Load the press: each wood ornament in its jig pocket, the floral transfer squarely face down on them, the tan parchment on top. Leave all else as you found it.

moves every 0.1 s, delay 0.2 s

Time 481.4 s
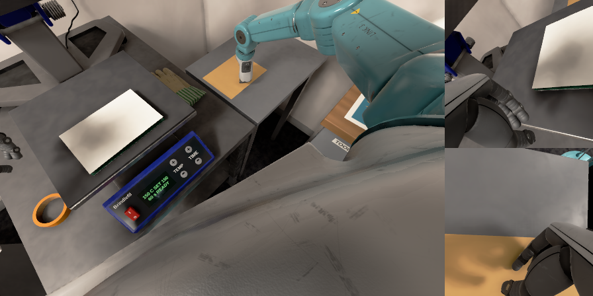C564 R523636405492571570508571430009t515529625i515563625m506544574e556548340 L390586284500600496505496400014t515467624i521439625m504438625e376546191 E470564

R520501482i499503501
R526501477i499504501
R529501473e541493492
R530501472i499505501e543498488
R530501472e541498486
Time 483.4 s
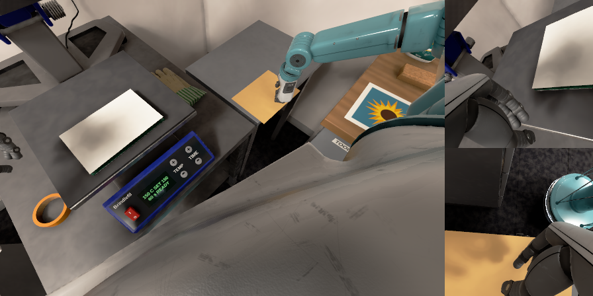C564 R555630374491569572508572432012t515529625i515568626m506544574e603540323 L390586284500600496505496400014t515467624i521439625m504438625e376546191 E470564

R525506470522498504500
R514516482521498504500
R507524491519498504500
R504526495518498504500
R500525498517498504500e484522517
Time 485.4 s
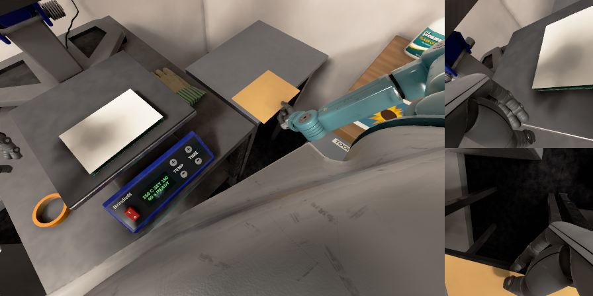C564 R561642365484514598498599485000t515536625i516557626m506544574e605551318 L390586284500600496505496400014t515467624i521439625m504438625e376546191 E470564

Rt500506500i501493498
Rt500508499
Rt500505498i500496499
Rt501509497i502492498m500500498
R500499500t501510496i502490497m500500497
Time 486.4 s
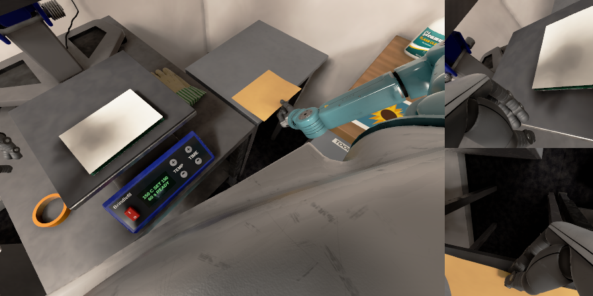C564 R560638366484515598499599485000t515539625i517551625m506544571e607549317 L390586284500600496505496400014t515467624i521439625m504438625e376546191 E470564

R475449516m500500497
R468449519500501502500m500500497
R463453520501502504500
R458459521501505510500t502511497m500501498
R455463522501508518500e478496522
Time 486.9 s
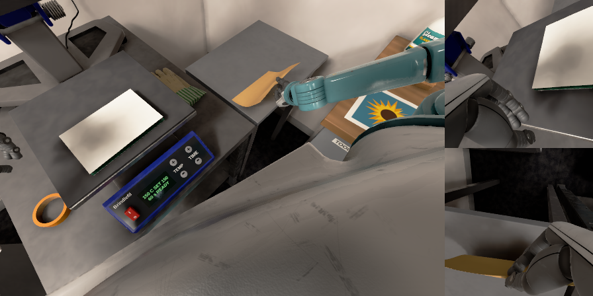C564 R549614373484515598497599485000t514539625i518550625m506544566e610543315 L390586284500600497505497400014t515467624i521439625m504438625e376546191 E470564

R456466522501510525500
R458468520500511530500
R459469517498511532500
R458469515497510533500
R458469513496509533500
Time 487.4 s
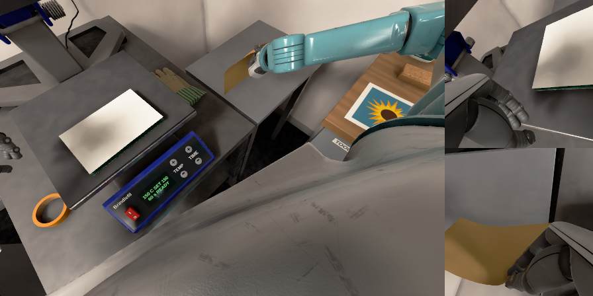C564 R526594384495510599460591489000t513539625i518550625m506545564e600541324 L390586284500600496505496400014t515467624i521439625m504438625e376546191 E470564

R457468509494508533500t503512497
R457468504493506533500
R457468501492505533500
R457469497490505533500i501492497e483502509
R457470493489503533500e480502509
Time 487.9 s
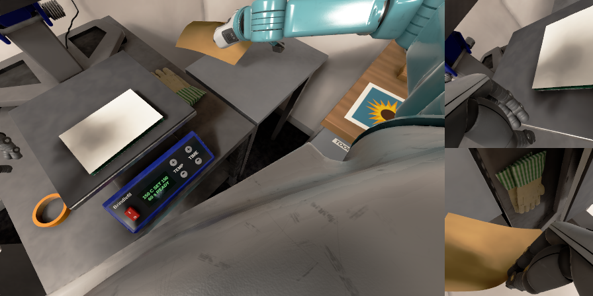C564 R503577390503520598413550492000t513539625i518550625m506545564e590542331 L390586284500600496505496400014t515467624i521439625m504438625e376546191 E470564

R458470489488502532500i501492497
R459472485487501532500t504512497
R460472483486500532500
R461474481485498531500
R461477478484496530500
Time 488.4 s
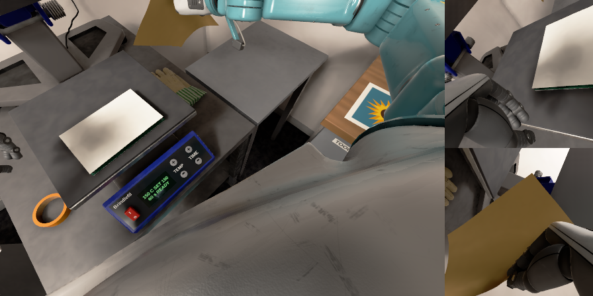C564 R479561385490540591401489494000t511540625i518549625m506545564e580544336 L390586284500600496505496400014t515467624i521439625m504438625e376546191 E470564

R462480475484495530500
R464483471483494530500
R465487468482492529500e476531495
R467491464482491528500e476535491
R469495461481489527500
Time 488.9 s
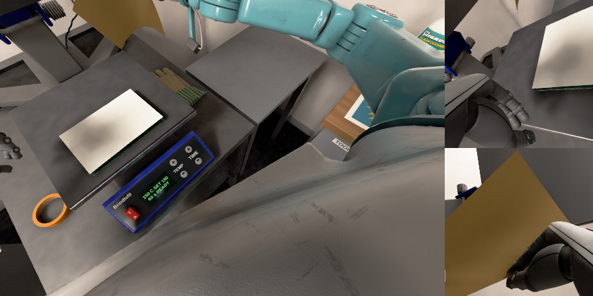C564 R457549371457552574423436500000t512540626i518549625m506545564e567556336 L390586284500600496505496400014t515467624i521439625m504438625e376546191 E470564

R472500459481488526500
R475503458480487525500
R476506456481485524500
R476507455482485522500
R475508453485488517500i500493497
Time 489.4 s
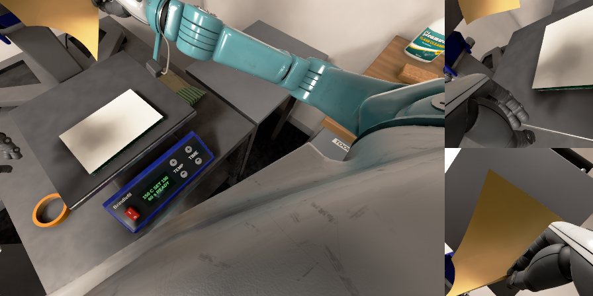C564 R440547349421543543460410518000t512539626i518548625m506545564e554579327 L390586284500600496505496400014t515467624i521439625m504438625e376546191 E470564

R475508452489490512500
R480506460493494507500
R486504472497497503500
R493502486
R498501496
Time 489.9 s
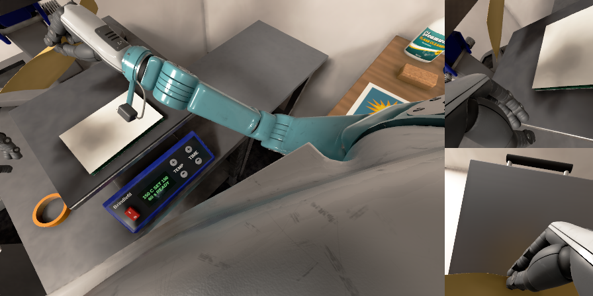C564 R427550324405526516481408535000t511539626i517548624m506545564e539598304 L390586284500600496505496400014t515467624i521439625m504438625e376546191 E470564

hold
hold
hold
hold
hold
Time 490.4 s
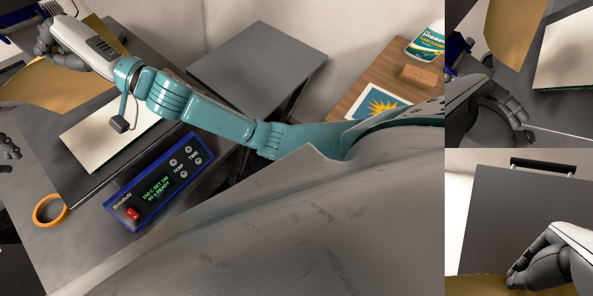C564 R425550320404525515481408535000t511539626i517548624m506545564e537599301 L390586284500600497505496400014t515467624i521439625m504438625e376546191 E470564

hold
hold
hold
hold
hold
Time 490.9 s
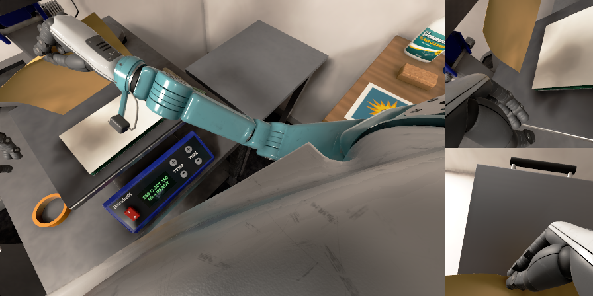C564 R425550320404525515481408535000t511539626i517548624m506545564e537599301 L390586284500600496505496400014t515467624i521439625m504438625e376546191 E470564

hold
hold
hold
hold
hold
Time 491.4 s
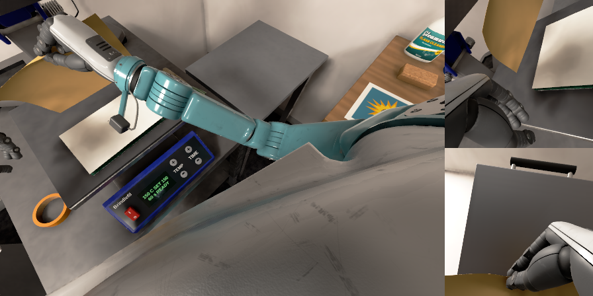C564 R425550320404525515481408535000t511539626i517548624m506545564e537599302 L390586284500600496505496400014t515467624i521439625m504438625e376546191 E470564

hold
R500501500498497502500
R500503501496494505500
R500505502494491507500
R500505502493490508500
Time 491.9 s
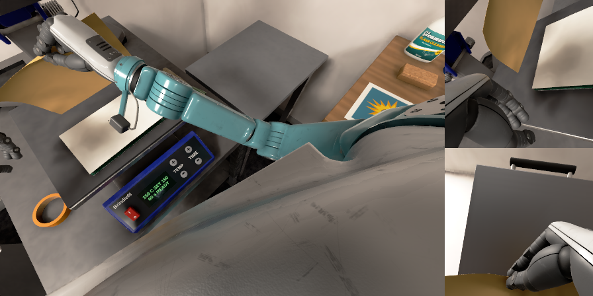C564 R425551320404524513482408536000t511539626i517548624m506545564e537599302 L390586284500600497505496400014t515467624i521439625m504438625e376546191 E470564

R500504502493491507500
R499503501495493505500
R500502501497496503500
hold
hold
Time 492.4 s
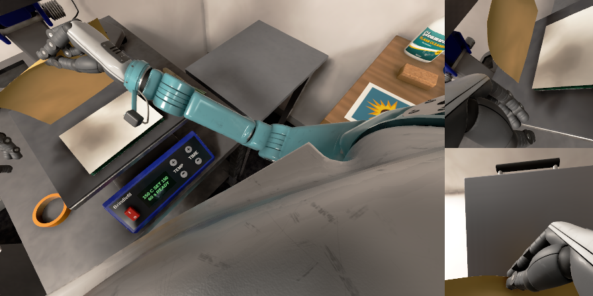C564 R424552320401513496486411543000t511539626i517547624m506545564e538600300 L390586284500600497505496400014t515467624i521439625m504438625e376546191 E470564

hold
hold
hold
hold
hold
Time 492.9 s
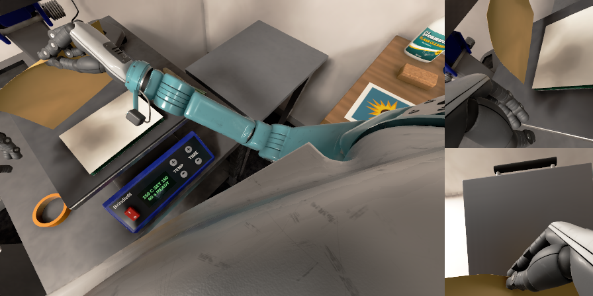C564 R425552320401512494487411544000t511539626i517547624m506545564e538600300 L390586284500600497505496400014t515467624i521439625m504438625e376546191 E470564

hold
hold
hold
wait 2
R500511499499502500500
R502522498498503501500
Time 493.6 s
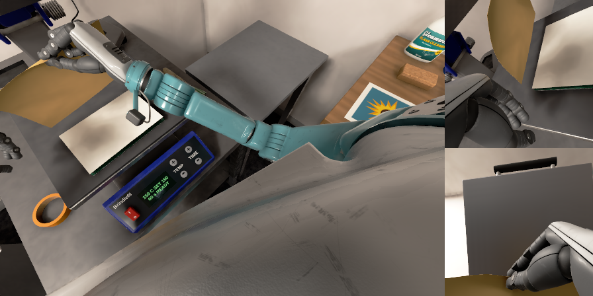C564 R425552320401512494487411544000t511539626i517547624m506545564e538600300 L390586284500600496505496400014t515467624i521439625m504438625e376546191 E470564

R505528494498503502500
R509529490499503501500
R514526486501501500500
R519522484503499500500
R520522484503497500500
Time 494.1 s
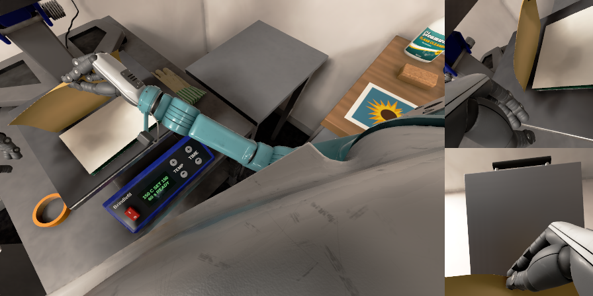C564 R428565317401510499490412547000t511539626i517547624m506545564e540606287 L390586284500600496505496400014t515467624i521439625m504438625e376546191 E470564

R518523484503496499500
R516525485504496499500
R515527486505496498500e520502492
R514529488505495498500e518501495
R512529490505494498500e515500498
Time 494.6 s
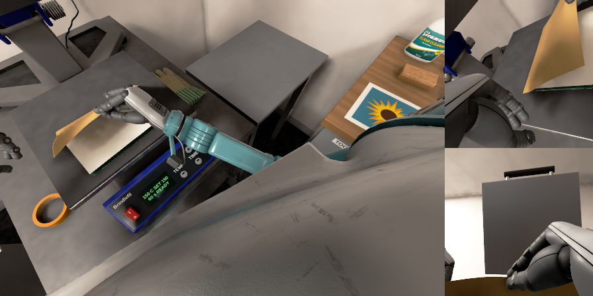C564 R437578308401512494487409540000t511539626i517547624m506545564e552609280 L390586284500600497505497400014t515467624i521439625m504438625e376546191 E470564

R510527492505495498500e512499500
R508522494504496499500
R504513496502497499500
R501504499
hold
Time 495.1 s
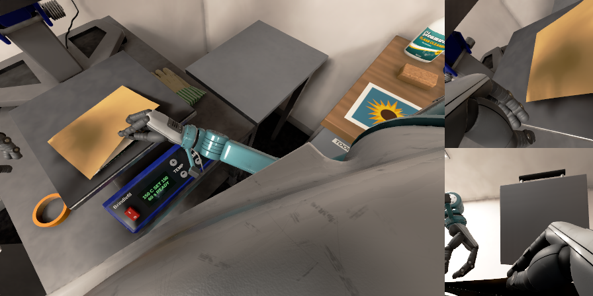C564 R443591304402516487481407531000t511539626i517547624m506545564e560609278 L390586284500600497505497400014t515467624i521439625m504438625e376546191 E470564

hold
R500500499 L507500507500502500500t500504500i500497500m500497500
R501500499500501500500 L513500514500505500500t500509500i500491500m500492500
R502500498500502500500 L517501519500510500500t500514500i500486500m500486500
R503500498500502500500 L519501520501515500500t500517500i500483500m500484500
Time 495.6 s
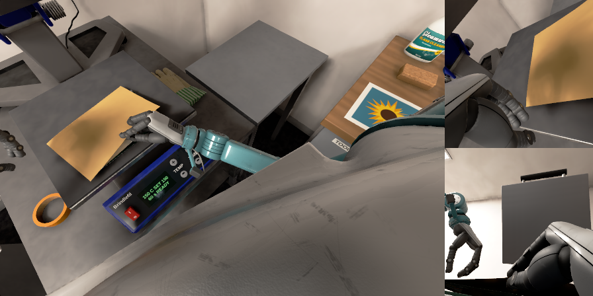C564 R443592303402516486480407530000t511539626i517547624m506545564e560609279 L392586286500600496503496400017t515469624i521438625m504437625e376547192 E470564

R503500497500502500500 L520500520501517500500t500515500i500486500m500486500
R503500497500502500500 L520500520500518500500
R502500498500502500500 L519500521500519500500
R502500499 L519501521501519500500e503504528
R501500499 L519501520501519500500
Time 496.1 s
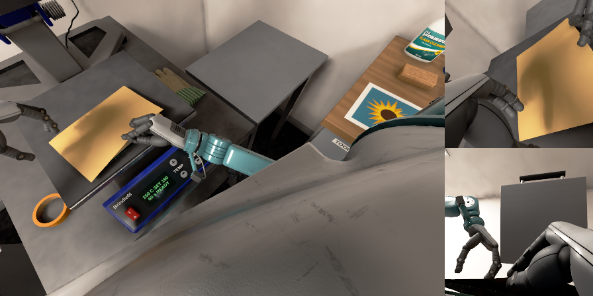C564 R445592302402516490481407531000t511539626i517547624m506545564e562609275 L402586296499600497474497404056t515489624i521418625m504417625e376552206 E470564

L519502520501519499500
L519503520500518499500
L518506519500516500500
L515510516501511500500
L511512511501506500500
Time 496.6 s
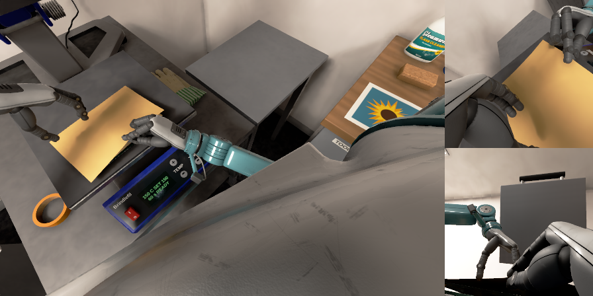C564 R445592302402516491482407531000t511539626i517547624m506545564e562610274 L412587308499600498442498419058t515490624i521417625m504417625e379555222 E470564

L506509506500503500500
hold
hold
hold
L500504499
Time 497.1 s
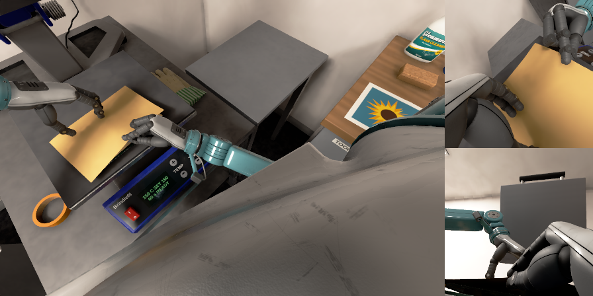C564 R445592302402516491482407531000t511539626i517547624m506545564e562610274 L416591312499600498435498424058t515490624i521417625m504417625e382558229 E470564

L500507500
L500508500
L500507500
L500506500
hold
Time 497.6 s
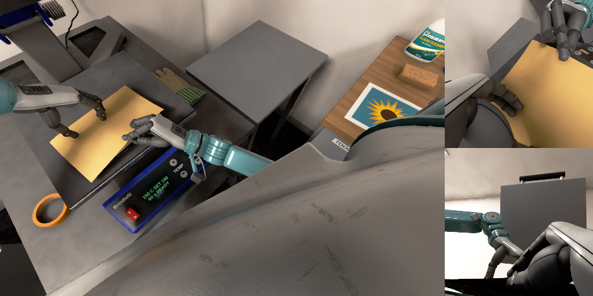C564 R445592302402516491482407531000t511539626i517547624m506545564e562610274 L416594312499600498435498424058t515490624i521417625m504417625e382559228 E470564

L499503500i500499500
Lm500499501
R500500500500501500500 L500503500
R501500500500502500500 L500503501500501501500
R501500500500503500500 L501503502499503501500
R501500500500503500500 L502503503499503500500i500498500m500498501
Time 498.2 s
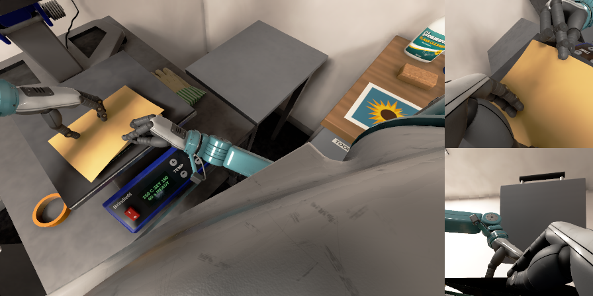C564 R445592302402516492482407531000t511539626i517547624m506545564e562610274 L417594312499600499435499424058t515490624i521418625m504418625e382559228 E470564

R502500500500503500500 L503503504499503500500
R501500499500504500500 L503503504499504501500
R501500499 L503503503499503501500
R501500500500502500500 L502503502499502500500m500497501
Li500498501
